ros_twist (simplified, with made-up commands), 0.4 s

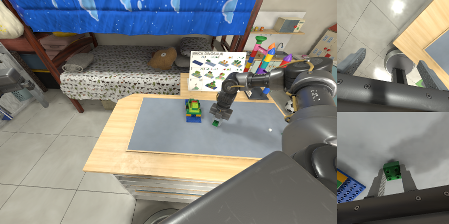R 453 -525 32, 0 0 -100, -87 -49 0, 30. L 592 259 360, 0 0 -100, 0 -100 0, 110. Base. Head -26 46. Camera 123 -35 650, 63 -30 -72, -44 -90 0

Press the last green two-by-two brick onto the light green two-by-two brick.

right_twist: {linear: {x: 0.096, y: 0.062, z: 0.160}, angular: {x: 0.00, y: 0.00, z: 0.40}}
right_gripper: {position: 0.018}
left_twist: {linear: {x: 0.000, y: 0.000, z: 0.000}, angular: {x: 0.00, y: 0.00, z: 0.00}}
left_gripper: {position: 0.110}
cmd_vel: {linear: {x: 0.000, y: 0.000}, angular: {z: 0.000}}
head: {pan: 0.00, tilt: 0.00}
